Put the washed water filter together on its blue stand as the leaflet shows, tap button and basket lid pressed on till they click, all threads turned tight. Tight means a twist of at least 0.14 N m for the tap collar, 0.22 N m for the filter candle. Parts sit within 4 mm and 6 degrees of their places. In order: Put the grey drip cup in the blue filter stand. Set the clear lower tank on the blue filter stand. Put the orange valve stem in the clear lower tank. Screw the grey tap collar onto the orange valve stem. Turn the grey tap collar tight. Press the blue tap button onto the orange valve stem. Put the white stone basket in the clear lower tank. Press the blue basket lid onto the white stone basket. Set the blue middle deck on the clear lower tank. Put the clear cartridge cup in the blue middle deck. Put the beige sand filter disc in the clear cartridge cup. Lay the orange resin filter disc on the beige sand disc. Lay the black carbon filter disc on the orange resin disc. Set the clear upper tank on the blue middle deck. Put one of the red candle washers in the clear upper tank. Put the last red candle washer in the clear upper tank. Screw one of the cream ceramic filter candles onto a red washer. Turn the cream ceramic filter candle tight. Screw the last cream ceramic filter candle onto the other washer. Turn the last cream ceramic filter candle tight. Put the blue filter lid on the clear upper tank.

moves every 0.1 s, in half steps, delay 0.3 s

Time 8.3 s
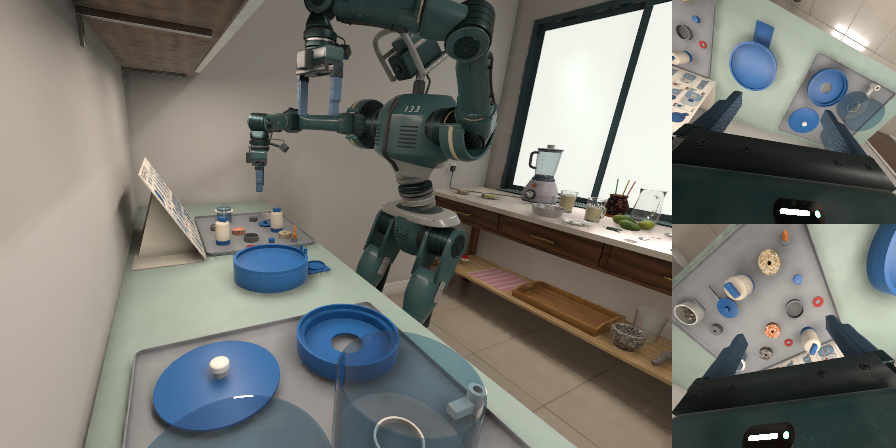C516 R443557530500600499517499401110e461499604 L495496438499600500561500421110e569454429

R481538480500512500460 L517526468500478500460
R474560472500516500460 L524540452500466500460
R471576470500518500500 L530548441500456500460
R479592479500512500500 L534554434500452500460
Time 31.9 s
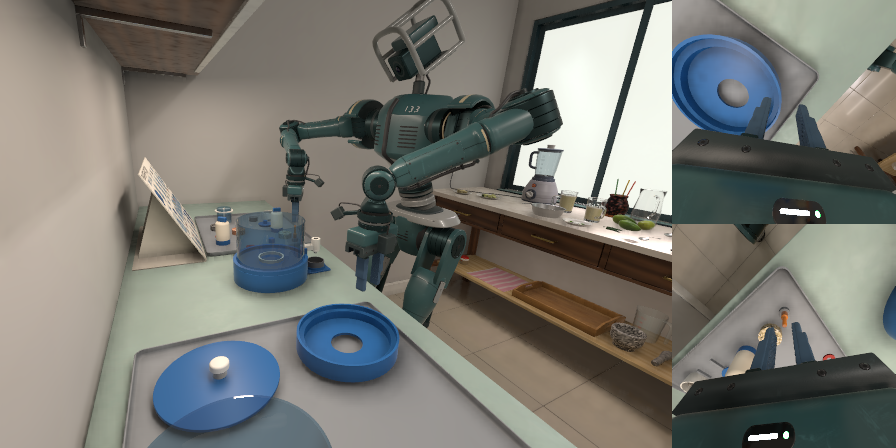C516 R474584528500600499503499400023e460510600 L528582402499600500571501571037e595493406

hold
hold
hold
hold
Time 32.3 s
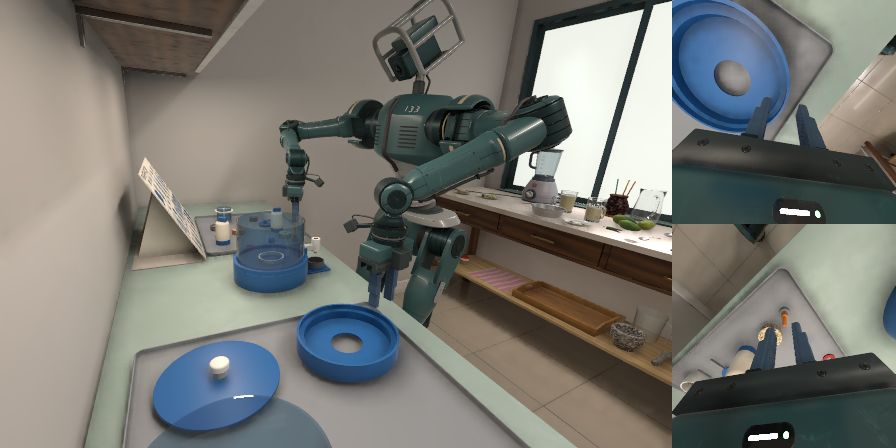C516 R474584528500600499503499400023e460510600 L533585396499600500574501567037e599496405

R498516499502500501500
R499534497
R501540498
R500536500
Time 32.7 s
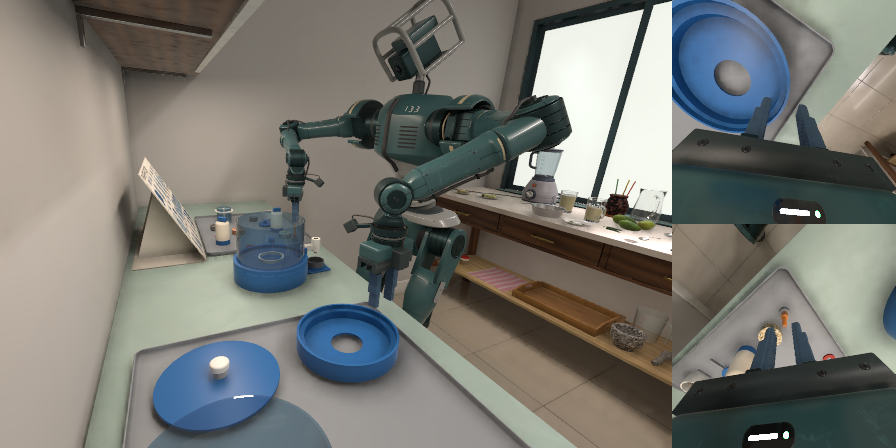C516 R474584528500600499503499400023e460510600 L533585396499600499574501567037e599496405

R500526500
R499516502
R499508502
hold
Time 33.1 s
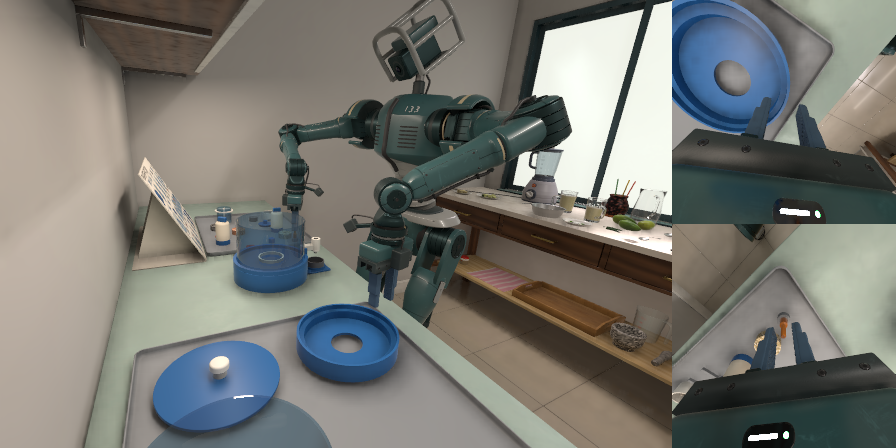C516 R474593528500600500503500400023e460514598 L533585396499600499574501567037e599496405

hold
R500500500500500500477
hold
hold
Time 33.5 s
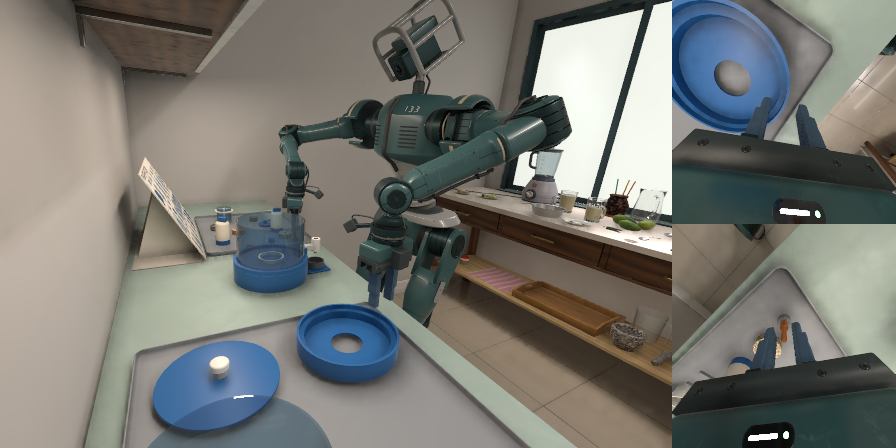C516 R474594528500600500503500400023e460514598 L533585396499600499574501567037e599496405

hold
hold
hold
hold
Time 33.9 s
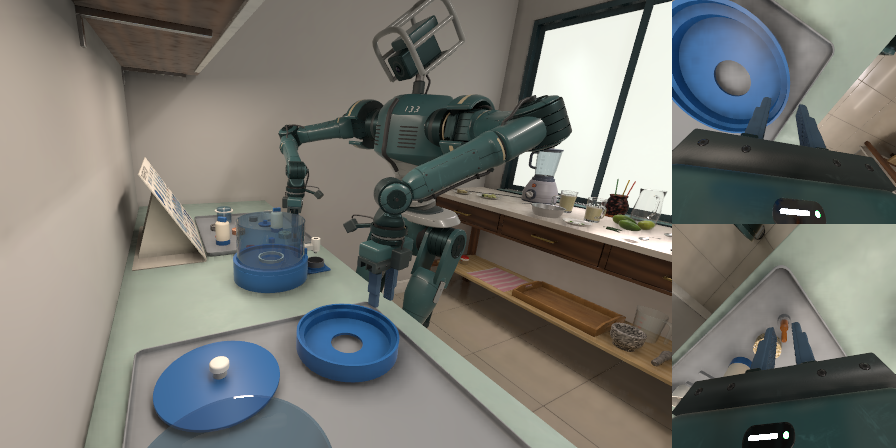C516 R474594528500600500503500400022e460514598 L533585396499600499574501567037e599496405

hold
hold
hold
R500478500
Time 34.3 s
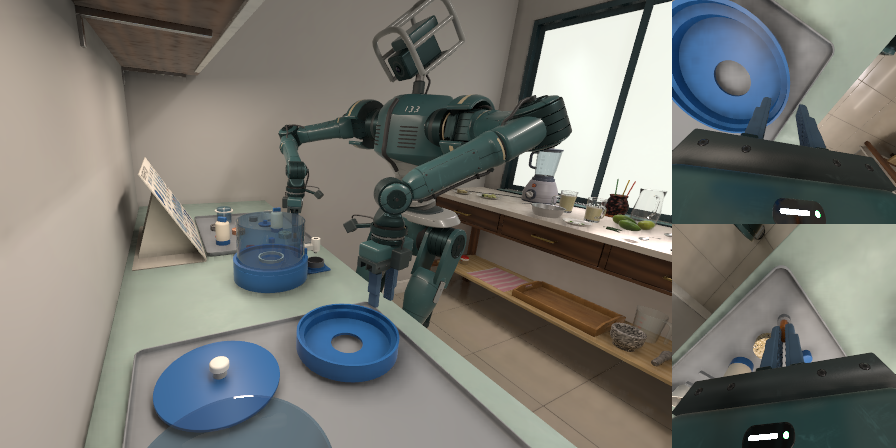C516 R474594528500600500503500400006e460514598 L533585396499600499574501567037e599496405

R502454496
R506446485500498500500
R511448467498496499500
R522456439498490499500e482486442
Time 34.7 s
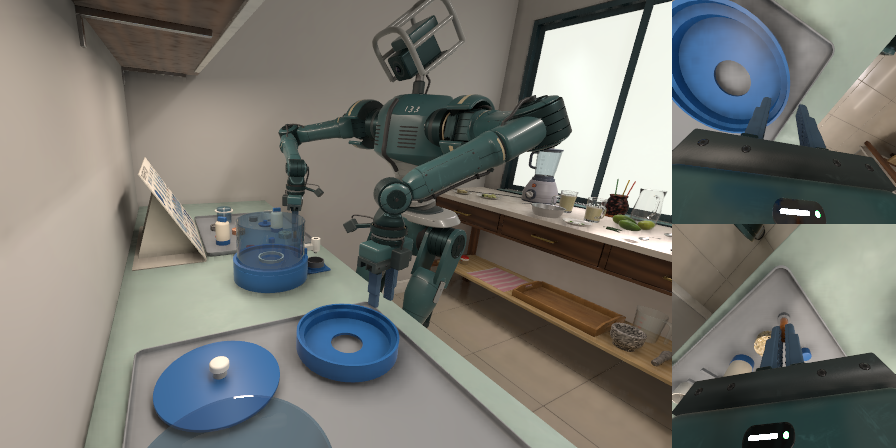C516 R474591528500600500503500400006e460514598 L533585396499600499574501567037e599496405

R532462417500486500500
R536466406502486501500
R537468404500486500500
R538466402498484499500
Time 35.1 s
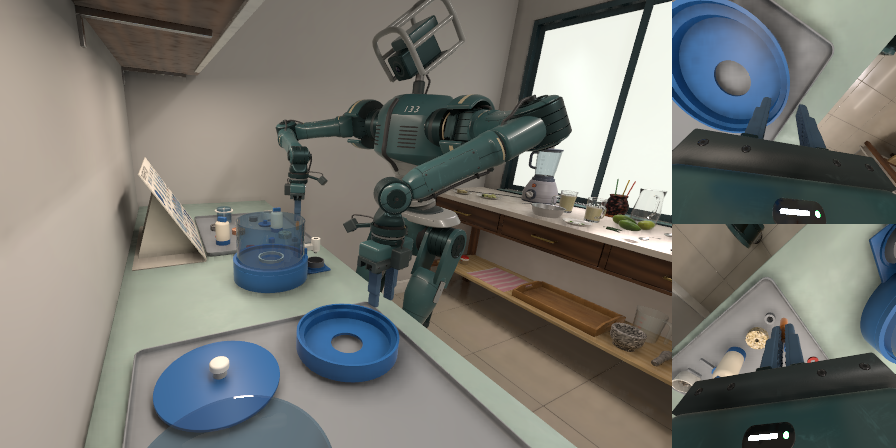C516 R478580518500600499509499400006e458510592 L533585396499600499574501567037e599496405

R537466404498484499500
R535468403500484500500
R535470407500484500500
R531476419499488502500
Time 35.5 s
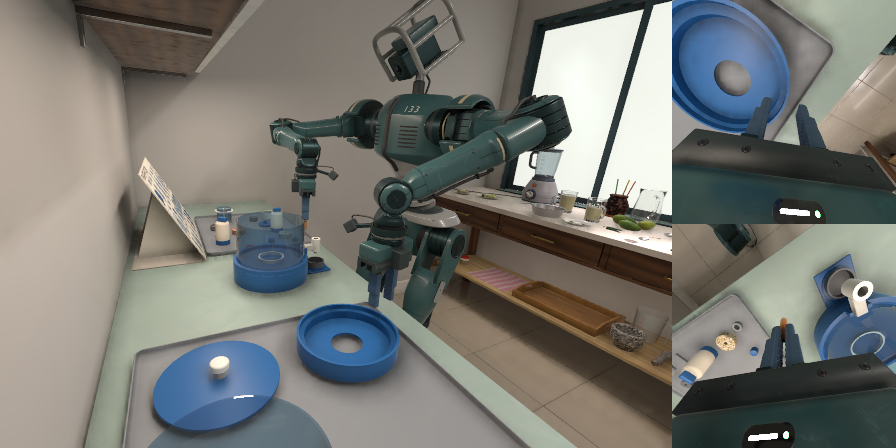C516 R486572497500600499520499402006e456510568 L533585396499600499574501567037e599496405

R525484434499490502500
R517498457
R509508475498496499500
R504512489
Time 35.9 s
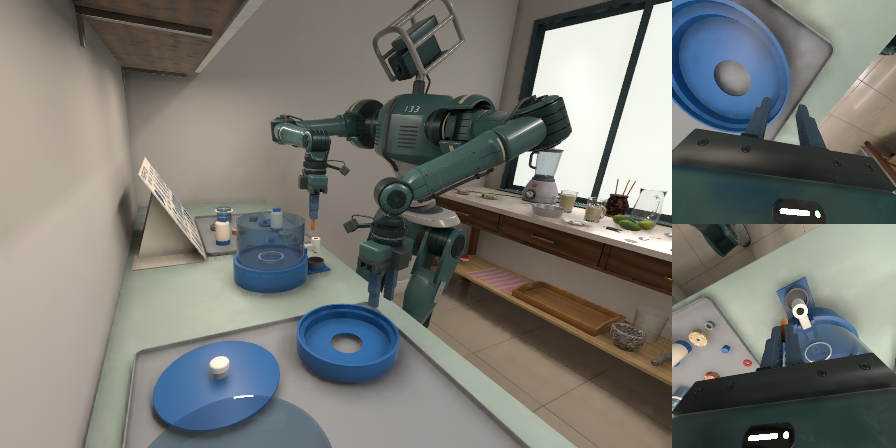C516 R494566477500600500530500405006e461508547 L533585396499600499574501567037e599496405

R500512496
hold
R500502500
hold
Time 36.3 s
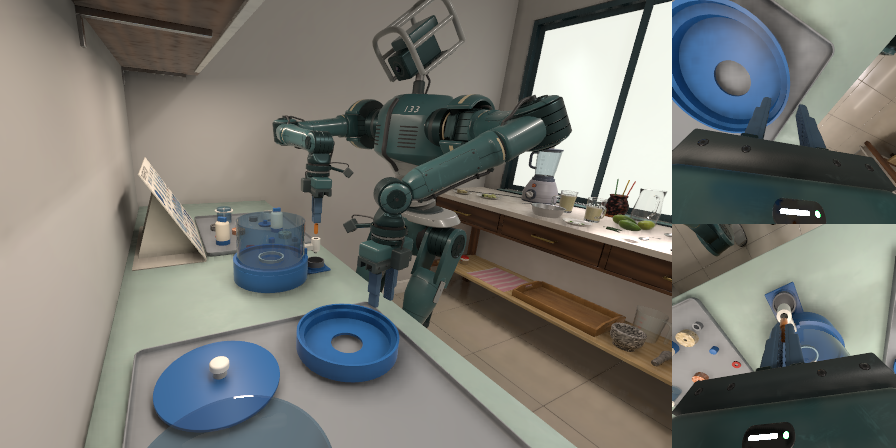C516 R496568472500600499533499406006e463508541 L533585396499600499574501567037e599496405

hold
hold
R500502500502500501500
R502506501
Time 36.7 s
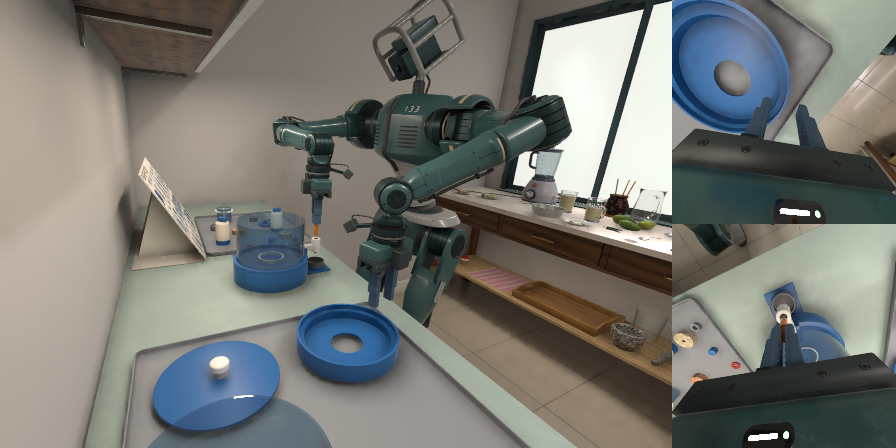C516 R496568472500600499533499406006e464509540 L533585396499600499574501567037e599496405

R502508501
R502510501
R500510500
R500510500
